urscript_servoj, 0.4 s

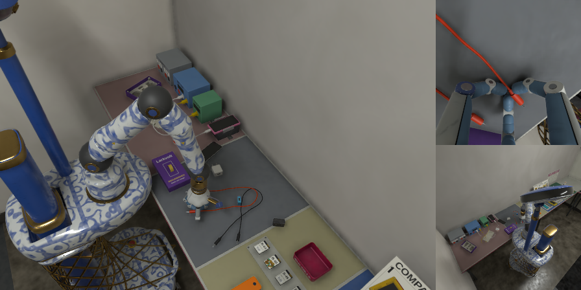R joints 34 38 0 128 -4 18 151, 333 -188 -1, -7 2 -100, -100 0 7, 12, tips 0 -12 131, 13 8 132, -13 7 132. Torso joints 551. Base. Camera 18 -869 1180, 35 59 -73, 86 -51 0
servoj([0.5925, 0.6550, 0.0041, 2.2395, -0.0720, 0.3170, 2.6269])
rq_move(234)
set_thumb([0.000, -0.012, 0.131])
set_index([0.013, 0.008, 0.132])
set_middle([-0.013, 0.007, 0.132])
set_torso([0.551])
set_base([0.000, 0.000, 0.0000])

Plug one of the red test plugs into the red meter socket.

servoj([0.5922, 0.6629, 0.0030, 2.2373, -0.0723, 0.3152, 2.6272])
rq_move(238)
set_thumb([0.000, -0.006, 0.132])
set_index([0.014, 0.008, 0.133])
set_middle([-0.014, 0.008, 0.133])
set_base([0.000, 0.000, -0.0005])
